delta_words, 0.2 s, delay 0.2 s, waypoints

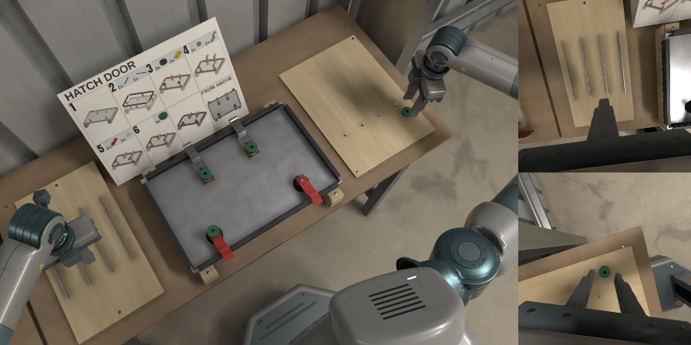R 422 1117 650, 0 100 0, 10 0 -100, 44. L -384 1032 207, 0 100 0, 85 0 53, 0. Base. Camera 1169, 0 93 37, 100 0 0

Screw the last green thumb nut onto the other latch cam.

R right 2 down 2 away 1 tipaway 0 L left 1 tipaway 0 open 1 B500500500
